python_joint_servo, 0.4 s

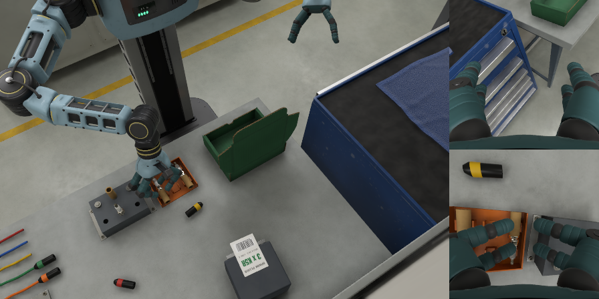R joints 80 49 -90 99 -121 80 -47, 560 -248 46, 35 -18 -92, 14 -96 25, 21, tips 19 -19 109, 19 18 109, -19 19 109, -19 -19 109. L joints -17 30 50 126 -95 92 -147, 391 381 139, 63 -49 -60, -73 -65 -22, 112, tips 19 66 131, 19 -66 131, -19 -66 131, -19 66 131. Torso joints 691. Base. Camera 1015 -265 935, -46 23 -86, 51 86 -5
right.servo_j([1.397, 0.855, -1.564, 1.734, -2.107, 1.395, -0.817])
right.gripper.move(0.021)
right.move_thumb(0.019, -0.019, 0.109)
right.move_index(0.019, 0.018, 0.109)
right.move_middle(-0.019, 0.019, 0.109)
right.move_ring(-0.019, -0.019, 0.109)
left.servo_j([-0.300, 0.520, 0.876, 2.203, -1.659, 1.608, -2.560])
left.gripper.move(0.112)
left.move_thumb(0.019, 0.066, 0.131)
left.move_index(0.019, -0.066, 0.131)
left.move_middle(-0.019, -0.066, 0.131)
left.move_ring(-0.019, 0.066, 0.131)
torso.move(0.691)
base.move(0.000, 0.000, 0.000)

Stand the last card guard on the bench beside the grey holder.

right.servo_j([1.469, 1.000, -1.440, 1.569, -1.726, 1.564, -1.066])
right.move_thumb(0.019, -0.018, 0.109)
right.move_middle(-0.019, 0.018, 0.109)
right.move_ring(-0.019, -0.018, 0.109)
